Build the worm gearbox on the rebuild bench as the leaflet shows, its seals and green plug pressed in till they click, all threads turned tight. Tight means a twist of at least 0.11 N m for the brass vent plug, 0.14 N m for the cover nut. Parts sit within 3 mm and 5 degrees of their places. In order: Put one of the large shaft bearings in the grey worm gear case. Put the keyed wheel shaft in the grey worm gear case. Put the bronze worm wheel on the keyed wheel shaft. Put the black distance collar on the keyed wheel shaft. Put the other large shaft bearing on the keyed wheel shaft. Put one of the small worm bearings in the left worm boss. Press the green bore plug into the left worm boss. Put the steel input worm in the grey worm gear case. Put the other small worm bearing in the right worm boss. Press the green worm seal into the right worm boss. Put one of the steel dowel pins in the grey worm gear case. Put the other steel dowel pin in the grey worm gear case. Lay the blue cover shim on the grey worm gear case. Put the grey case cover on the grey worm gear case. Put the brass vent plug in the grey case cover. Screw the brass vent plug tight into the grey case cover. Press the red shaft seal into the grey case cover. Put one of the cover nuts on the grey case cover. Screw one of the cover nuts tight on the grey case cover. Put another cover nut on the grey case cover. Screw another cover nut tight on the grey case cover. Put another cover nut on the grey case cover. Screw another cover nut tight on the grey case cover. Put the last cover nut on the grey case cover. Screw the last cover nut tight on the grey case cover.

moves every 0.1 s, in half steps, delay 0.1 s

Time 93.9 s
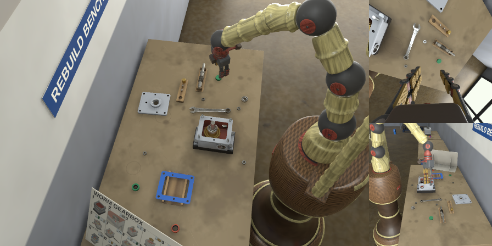C558 R531802518506595529462475589055e590666444

R508566610483524511500
R507576602482524509500
R507590589484524508500
R505602576486522507500
R504612556485520505500
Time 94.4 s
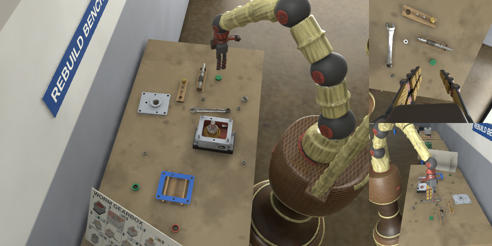C558 R533823546503599511485489598055e582683472

R502614539487520505500
R501600520489516505500
R501578506493512504500
R499542498
hold
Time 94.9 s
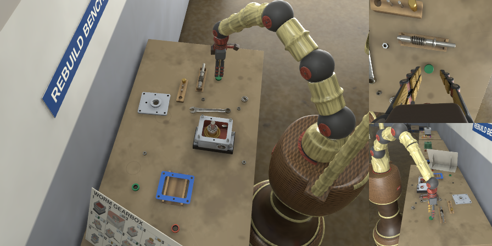C558 R534849554500600500500500600055e577704490

hold
hold
hold
hold
R498498496
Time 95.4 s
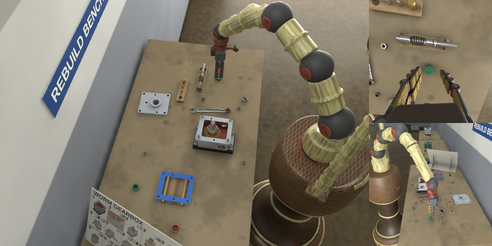C558 R533849554500600500500500600055e577706491

R497498495
hold
hold
hold
R506520495500500500491
R510540493
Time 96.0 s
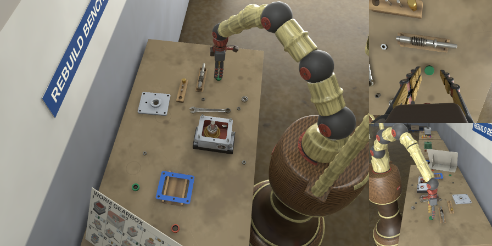C558 R533849554500600500500500600055e576706490

R508544494
R501532497
R501522497
R503514496
R501504497
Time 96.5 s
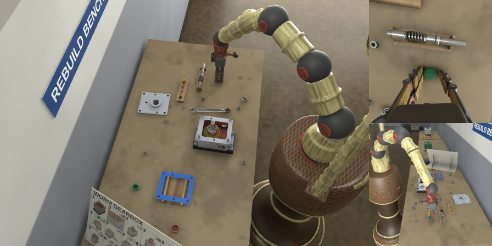C558 R534860553500600500500500600046e575712493

hold
hold
R501496497
R501490497
R501488497
